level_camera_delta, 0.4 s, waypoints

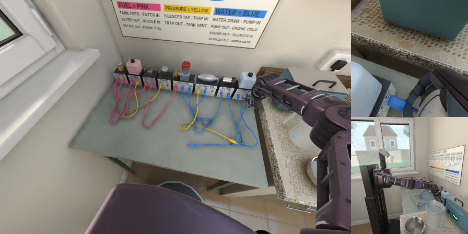R 367 505 450, -35 78 52, 82 53 -24, 0, tips 14 30 90, 16 45 92, 6 38 53, -8 35 47, -18 35 43. Base. Head 23 56. Camera 537, 0 83 56, 100 0 0

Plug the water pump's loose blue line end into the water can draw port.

R500499500500500500500t502508496i501493495m500499502r500500501l500499500 B500500500
